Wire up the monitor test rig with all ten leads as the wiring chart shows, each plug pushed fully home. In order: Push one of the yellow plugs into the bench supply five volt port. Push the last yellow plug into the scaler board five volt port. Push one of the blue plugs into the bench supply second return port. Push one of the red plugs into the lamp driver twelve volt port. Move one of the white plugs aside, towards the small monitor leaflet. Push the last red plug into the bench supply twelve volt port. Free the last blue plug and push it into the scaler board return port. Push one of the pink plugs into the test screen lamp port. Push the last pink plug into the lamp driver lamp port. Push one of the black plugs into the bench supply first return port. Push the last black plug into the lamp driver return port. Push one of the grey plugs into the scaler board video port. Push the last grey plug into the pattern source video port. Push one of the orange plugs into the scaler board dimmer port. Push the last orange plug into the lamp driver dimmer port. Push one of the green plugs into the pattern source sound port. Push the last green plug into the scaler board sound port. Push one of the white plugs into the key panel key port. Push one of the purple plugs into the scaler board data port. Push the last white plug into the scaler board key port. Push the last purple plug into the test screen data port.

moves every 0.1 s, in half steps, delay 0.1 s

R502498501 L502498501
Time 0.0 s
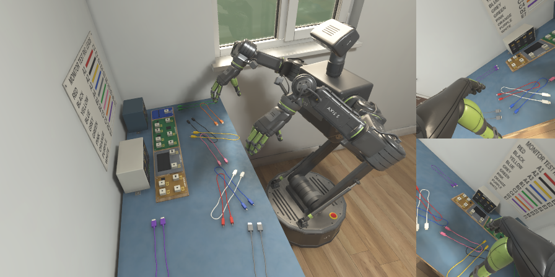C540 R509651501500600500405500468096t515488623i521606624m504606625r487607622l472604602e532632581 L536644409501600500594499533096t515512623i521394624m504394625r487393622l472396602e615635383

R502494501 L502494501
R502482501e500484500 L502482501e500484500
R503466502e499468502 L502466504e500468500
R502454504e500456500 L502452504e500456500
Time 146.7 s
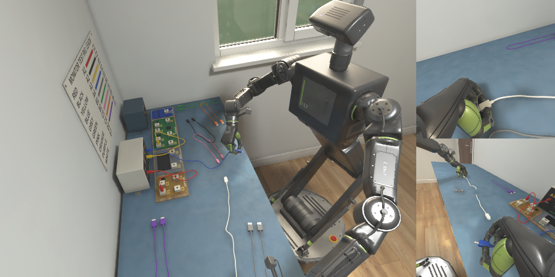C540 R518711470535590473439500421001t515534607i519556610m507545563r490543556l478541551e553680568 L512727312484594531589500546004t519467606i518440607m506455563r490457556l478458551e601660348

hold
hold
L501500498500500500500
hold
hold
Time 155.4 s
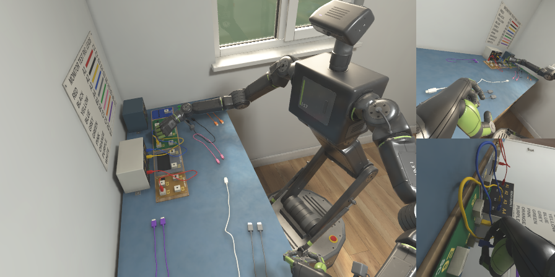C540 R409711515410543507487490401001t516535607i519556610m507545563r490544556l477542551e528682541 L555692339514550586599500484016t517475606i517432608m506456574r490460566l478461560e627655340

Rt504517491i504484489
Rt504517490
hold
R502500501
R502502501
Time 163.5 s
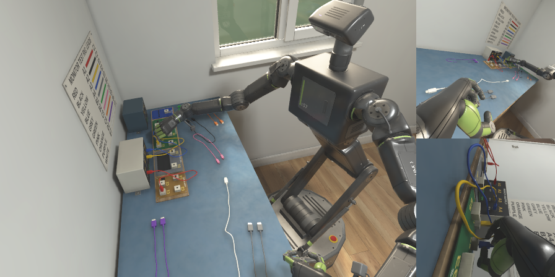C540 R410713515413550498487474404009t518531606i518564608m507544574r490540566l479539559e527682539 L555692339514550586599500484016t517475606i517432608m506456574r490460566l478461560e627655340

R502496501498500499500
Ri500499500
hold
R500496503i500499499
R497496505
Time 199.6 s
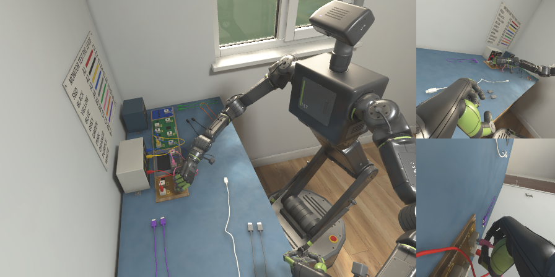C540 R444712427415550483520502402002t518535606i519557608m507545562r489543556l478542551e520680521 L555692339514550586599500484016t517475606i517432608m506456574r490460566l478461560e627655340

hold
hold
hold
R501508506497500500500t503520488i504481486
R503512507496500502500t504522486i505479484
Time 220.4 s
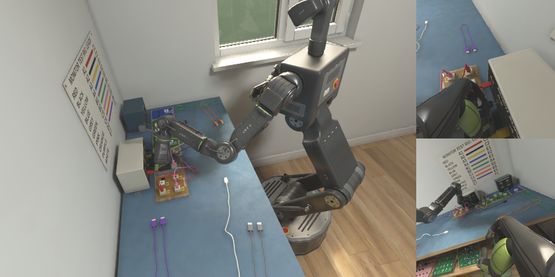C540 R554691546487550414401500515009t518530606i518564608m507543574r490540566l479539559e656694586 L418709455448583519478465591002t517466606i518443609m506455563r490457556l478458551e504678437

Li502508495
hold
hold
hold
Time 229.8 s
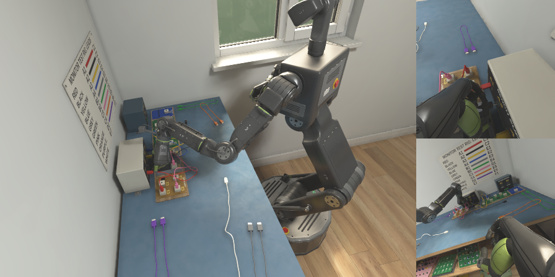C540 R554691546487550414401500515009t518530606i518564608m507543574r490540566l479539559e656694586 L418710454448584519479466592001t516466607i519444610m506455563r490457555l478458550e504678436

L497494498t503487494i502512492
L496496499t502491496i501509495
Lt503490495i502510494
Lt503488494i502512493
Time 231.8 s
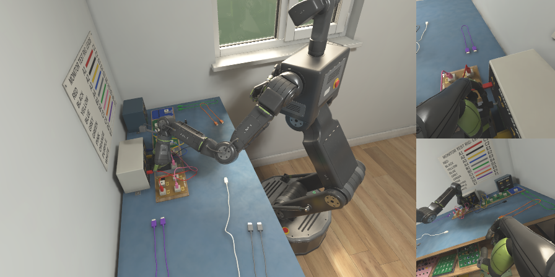C540 R554691546487550414401500515009t518530606i518564608m507543574r490540566l479539559e656694586 L418710454448583518478466592001t516466607i521444609m506455563r490457555l478458550e504678436

L498498499i503516489
hold
hold
hold
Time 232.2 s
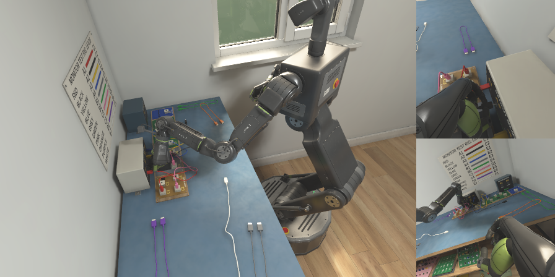C540 R554691546487550414401500515009t518530606i518564608m507543574r490540566l479539559e656694586 L417710454448583519479466592001t515466607i518444610m506455563r490457555l478458550e503677437

L500500500
L498500499
hold
hold
hold
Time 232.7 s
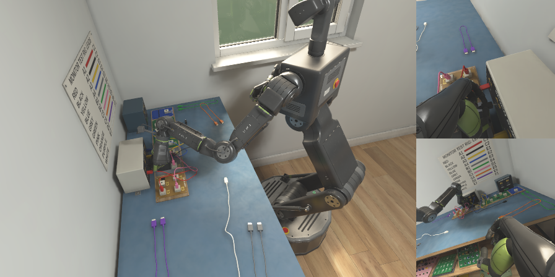C540 R554691546487550414401500515009t518530606i518564608m507543574r490540566l479539559e656694586 L417710454448583519479466592001t515466607i518444610m506455563r490457555l478458550e503677437

L493496503501498498500t505477485i505521483
L489494505502496497500t505475484i505523482
L487494505501494498500i506523481
L484494501500494500500t505475483
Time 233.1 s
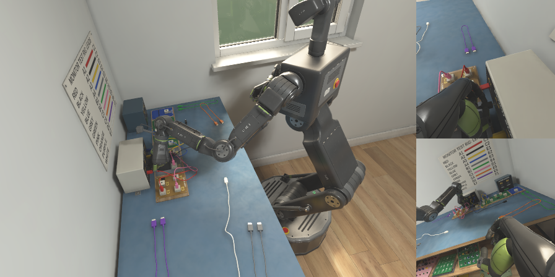C540 R554691546487550414401500515009t518530606i518564608m507543574r490540566l479539559e656694586 L417709454449584517475466591001t515465607i518444610m506455563r490457555l478458550e502677439

L483496500501496498500
L481496499501496498500
L480496498502498501500
L480496498502500501500
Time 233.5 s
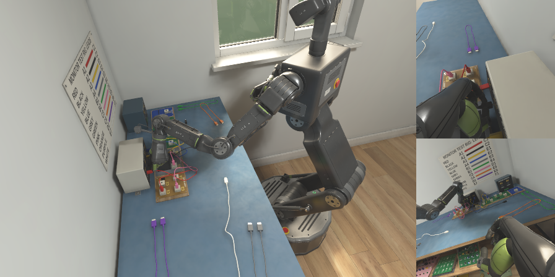C540 R555691546487550414401499515009t518530606i518564608m507543574r490540566l479539559e656694586 L416709454450585515470467589001t515465607i518443610m506455563r490457555l478458550e500676441

hold
hold
L483494500501508496500
L486494502503512490500
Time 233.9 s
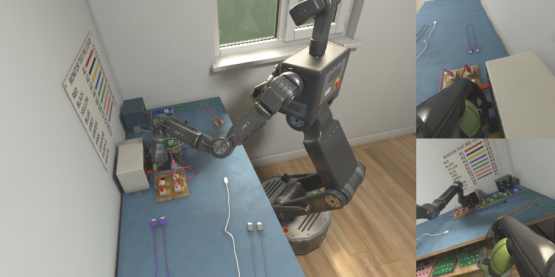C540 R555691546487550414401499515009t518530606i518564608m507543574r490540566l479539559e656694586 L416709454450586515469467589001t515465607i518443610m506455563r490457555l478458550e499676442

L486496502502508497500
L486500500500504507500
L486502500498500516500
L487502501498500516500
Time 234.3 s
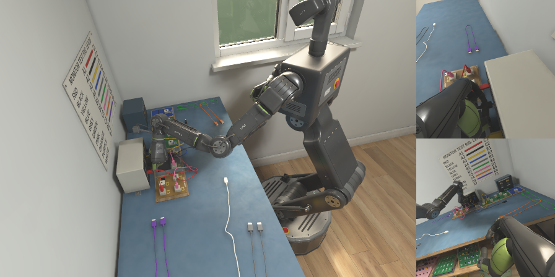C540 R554691546487550414401499515009t518530606i518564608m507543574r490540566l479539559e656694586 L416709454451586515470467590001t515465607i518443610m506455563r490457555l478458550e499675442

L484500501501504506500
L484498501503506495500
L484496501
hold
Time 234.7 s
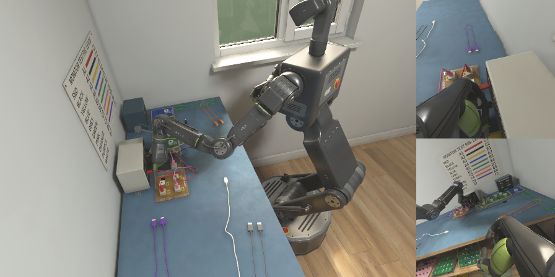C540 R554691546487550414401499515009t518530606i518564608m507543574r490540566l479539559e656694586 L416709454450585515470466589001t515465607i518443610m506455563r490457555l478458550e500676442

hold
L486494502503508492500
L486492502503508485500
L486496502502506494500
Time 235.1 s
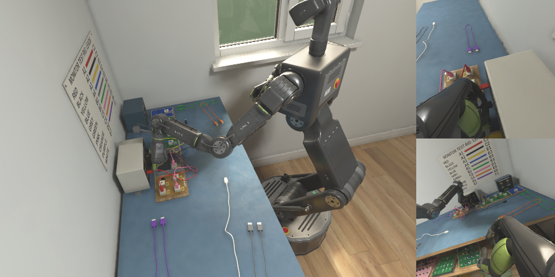C540 R554691546487550414401500515009t518530606i518564608m507543574r490540566l479539559e656694586 L416709455454587517470467589001t515465607i518443610m506455563r490457555l478458550e499675442

L486500502500502507500
L488502504496498519500e511508488
L487506501497498522500
L487502501499502509500
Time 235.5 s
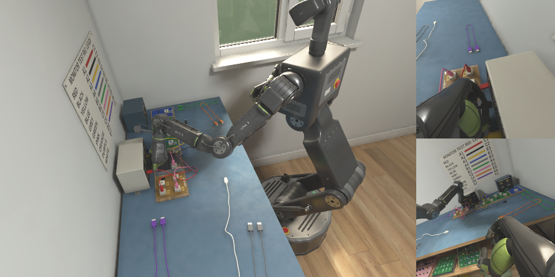C540 R554691546487550414401499515009t518530606i518564608m507543574r490540566l479539559e656694586 L416709455448584514470467589001t515465607i518443610m506455563r490457555l478458550e499675442

L486496502503506492500
hold
hold
hold
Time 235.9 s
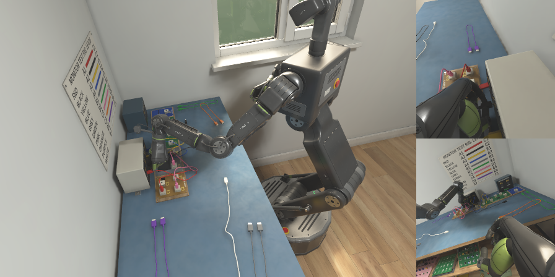C540 R554691546487550414401500515009t518530606i518564608m507543574r490540566l479539559e656694586 L415709455450585515470467589001t515465607i518443610m506455563r490457555l478458550e499675442

L487492501504504491500
L487488501506506485500
L486492502503504492500
L486498502498500506500
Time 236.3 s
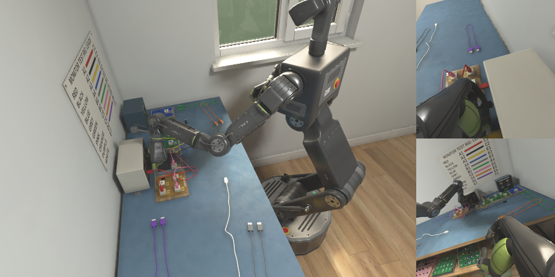C540 R554691546487550414401500515009t518530606i518564608m507543574r490540566l479539559e656694586 L416709455457588517468467589001t515465607i518443610m506455563r490457555l478458550e497673443

L487502501495496521500
L488506499495494528500
L487502501499500512500
L487494501504506491500
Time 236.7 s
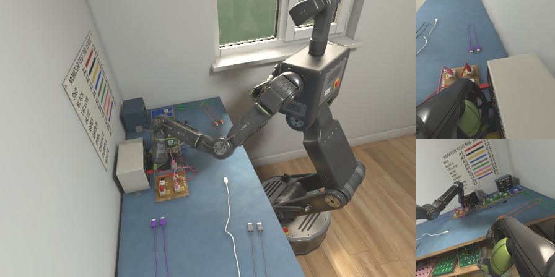C540 R554691546487550414401500515009t518530606i518564608m507543574r490540566l479539559e656694586 L415710454445583512468466589001t514465607i518443610m506455563r490457555l478458550e500676442

L487492501504508488500
hold
L487496501
L487496501502502501500
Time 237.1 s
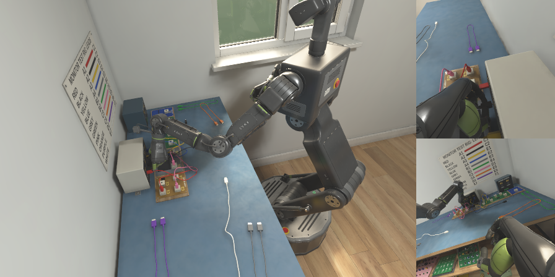C540 R554691546487550414401500515009t518530606i518564608m507543574r490540566l479539559e656694586 L415709455451586514468467589001t515465607i518443610m506455563r490457555l478458550e499675443

hold
hold
L493498503
L498500503499504502500
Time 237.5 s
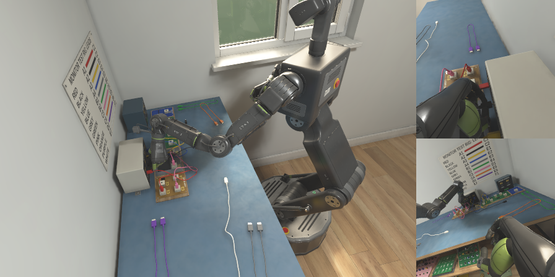C540 R554691546487550414401500515009t518530606i518564608m507543574r490540566l479539559e656694586 L415709455451586514467467589001t515465607i518443610m506455563r490457555l478458550e499675443

L499500504488504499500
L498500506479504495500
L498500506473502493500
L498498506470502494500
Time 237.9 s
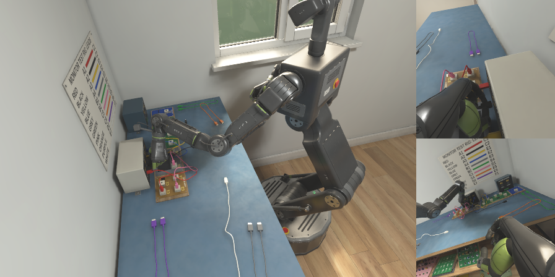C540 R554691546487550414401500515009t518530606i518564608m507543574r490540566l479539559e656694586 L415710455453588506468477592001t515465607i518443610m506455563r490457555l478458550e498675444

L498498503472502495500
L498500503472502495500
L498500503470502494500
L499498504472502495500
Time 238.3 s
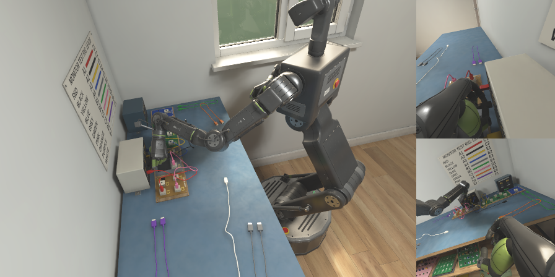C540 R554691546487550414401500515009t518530606i518564608m507543574r490540566l479539559e656694586 L416710454456589487468498595001t515465607i518443610m506455563r490457555l478458550e495673450

L498498503482502497500
hold
hold
L496498502500498500500
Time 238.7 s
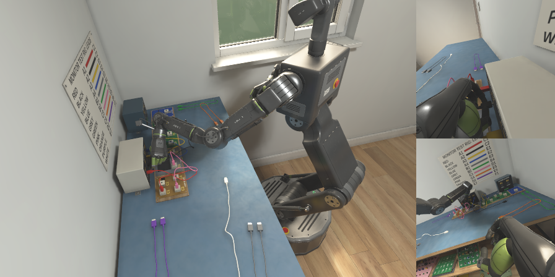C540 R554691546487550414401500515009t518530606i518564608m507543574r490540566l479539559e656694586 L416710454458588477468509594001t515465607i518443610m506455563r490457555l478458550e494672453

L493496503501496498500
L490496503
L489496502500498500500
L487496501499498502500
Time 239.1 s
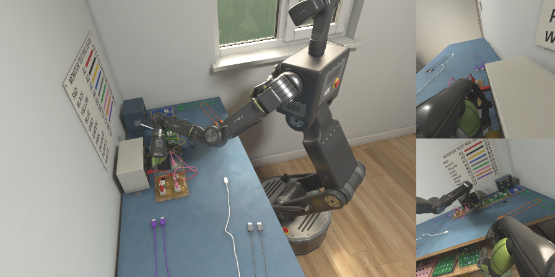C540 R554691546487550414401500515009t518530606i518564608m507543574r490540566l479539559e656694586 L416710454460588476465510593001t515465607i518443610m506455563r490457555l478458550e493671456

L486496500500498503500
L487496501502498501500
L487496501502498501500
hold
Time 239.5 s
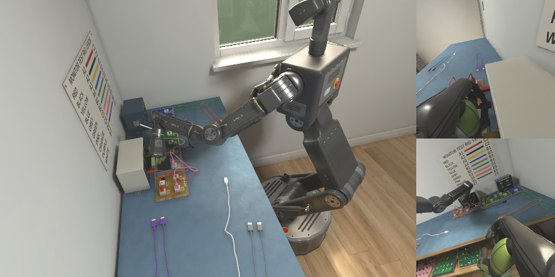C540 R554691546487550414401500515009t518530606i518564608m507543574r490540566l479539559e656694586 L415709454460588475463509593000t513464606i518443610m506455563r490457555l478458550e493671457

hold
hold
hold
L493496500
L493494500500502503500
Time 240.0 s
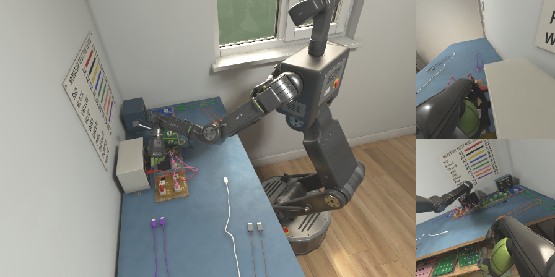C540 R554691546487550414401500515009t518530606i518564608m507543574r490540566l479539559e656694586 L414709454460588475463509592000t513464606i518443610m506455563r490457555l478458550e492670457

L491494499
L493494500
L497494500500510500500
L502496501500518500500
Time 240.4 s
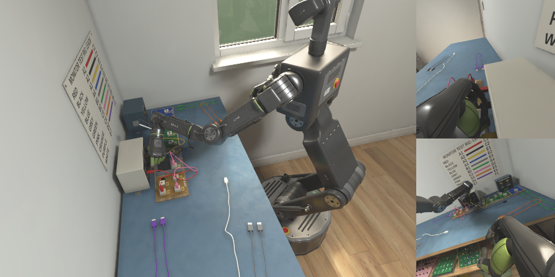C540 R554691546487550414401500515009t518530606i518564608m507543574r490540566l479539559e656694586 L414709454459588476464509593000t513464606i518443610m506455563r490457555l478458550e492671457

L505496503500520500500
L509496504501520498500
L509496504501514498500e507502473
Le502498487
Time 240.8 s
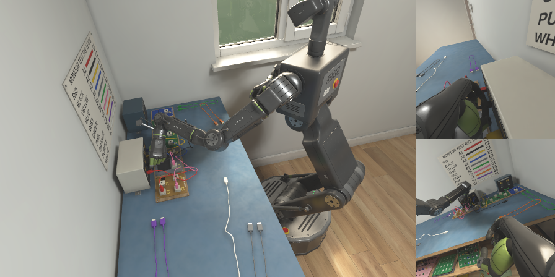C540 R554691546487550414401500515009t518530606i518564608m507543574r490540566l479539559e656694586 L415709454457588482477509597001t515465607i518443610m506455563r490457555l478458550e495673450

hold
hold
L503496502t504481489i504520486
Lt501493497i501508496
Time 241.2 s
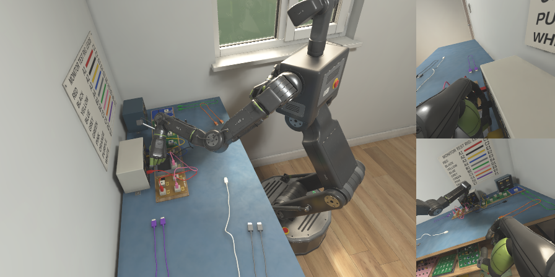C540 R554691546487550414401500515009t518530606i518564608m507543574r490540566l479539559e656694586 L415709454457589482478509597001t516465607i518443610m506455563r490457555l478458550e495672449

Lt500501500i500499500
Lt500503500i500497500
Lt500506501i500495500
L503494502t500508501i499492498m500501505r500502504l500502504
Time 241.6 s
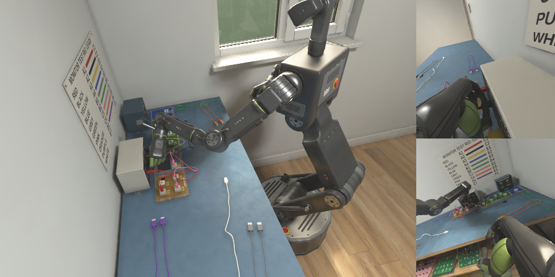C540 R554691546487550414401500515009t518530606i518564608m507543574r490540566l479539559e656694586 L415709454457589482478509597004t516467607i518440610m506455563r490457555l478458550e495672449

L506488502t501503499m500502507r500501503l500501503
L512482501i499498498m500502508r500502506l501502505
L519474504i500501499m500500506l501501502
L523470506t501499500m500500504l500500502
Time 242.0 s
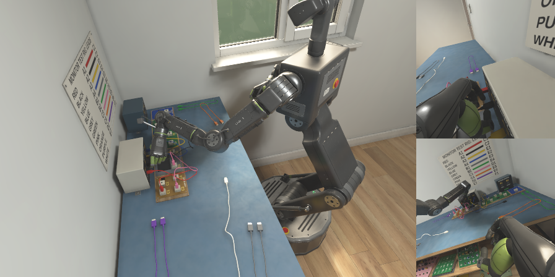C540 R554691546487550414401500515009t518530606i518564608m507543574r490540566l479539559e656694586 L417706455457588482478509597010t517471606i517435608m506457572r490459562l478460555e495672447

L517478504i500501500r500500502l500500502
Lr500500502
Lr500500502
Lm500499501r500500502l500500502
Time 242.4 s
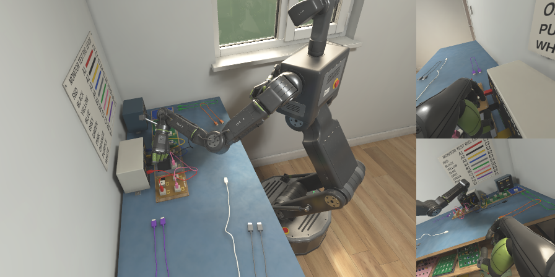C540 R554691546487550414401500515009t518530606i518564608m507543574r490540566l479539559e656694586 L419704455457588482478509597009t518470607i517435608m506457573r490460564l478460557e496672446

L504496501502502504500r500500502
L514490500511506520500
L526484499522512535500l501500501
L537478499526512543500
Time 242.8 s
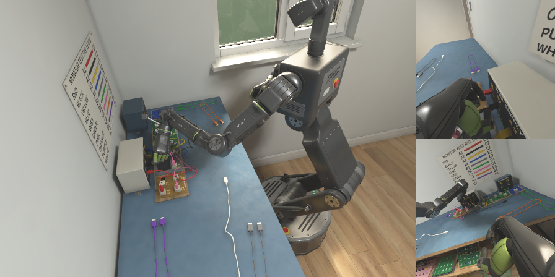C540 R554691546487550414401500515009t518530606i518564608m507543574r490540566l479539559e656694586 L420702456445583492483498598009t518470607i517435608m506456574r490460566l478461559e501675438

L547474504523510543500e557514423
L555474509515506528500e542506444
L560472513505506511500
L571470518498520503500
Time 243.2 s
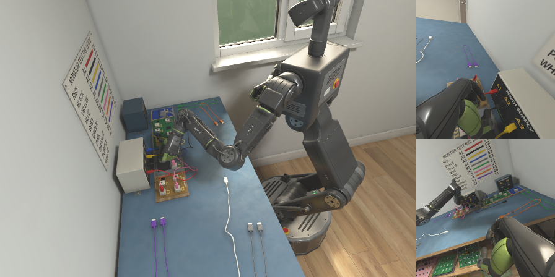C540 R554691546487550414401500515009t518530606i518564608m507543574r490540566l479539559e656694586 L429697457429570504490484598009t518470607i517435608m506456574r490460566l479461560e509677427

L581468523493538503500
L575474533490552507500e544472431
L562484547486562510500e538464436
L543498564483566507500e522462452
